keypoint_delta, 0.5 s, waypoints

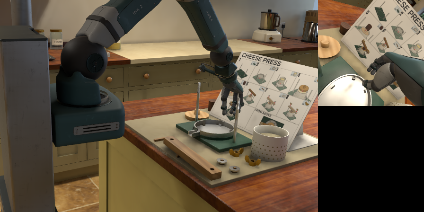R 277 434 1345, -10 99 -6, 79 12 60, 29, tips 15 25 124, 21 68 125, 4 69 126. Base. Camera 530, 1 30 95, 100 -4 0

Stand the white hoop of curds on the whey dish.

R487484493530507515522495512t500500500i500500500m500501500 B500500500
